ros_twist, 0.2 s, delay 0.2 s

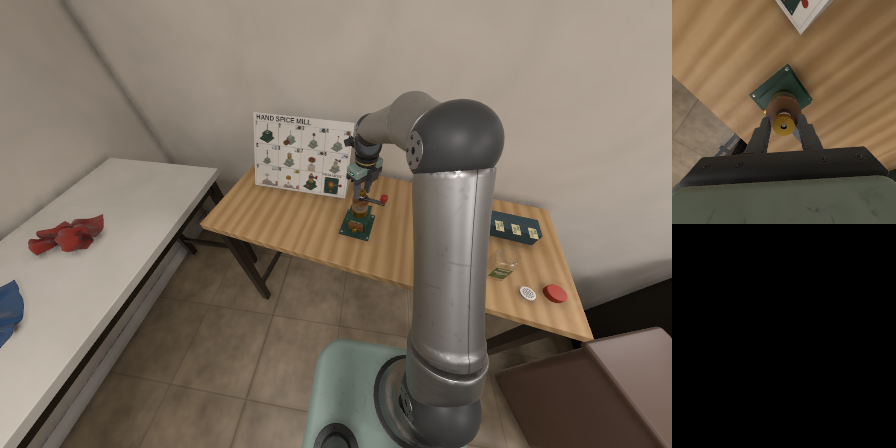R 575 160 169, 1 1 -100, 75 -66 0, 38. Base. Head 9 51. Camera 7 161 695, 62 9 -78, 15 -99 0

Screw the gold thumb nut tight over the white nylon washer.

twist: {linear: {x: 0.000, y: 0.000, z: -0.003}, angular: {x: 0.00, y: 0.00, z: 1.87}}
gripper: {position: 0.038}
cmd_vel: {linear: {x: 0.000, y: 0.000}, angular: {z: 0.00}}
head: {pan: 0.00, tilt: 0.00}
